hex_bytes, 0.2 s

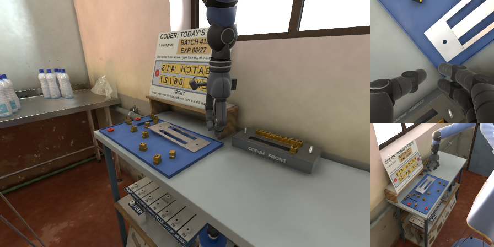R 95 228 546, 0 100 9, -6 -9 99, 18, tips 0 -21 177, 15 19 178, -15 20 178. Base. Camera 320, -1 36 93, 100 2 0

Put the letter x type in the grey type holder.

A429CF82E7FE840617E22800800800800800800800800800800800800
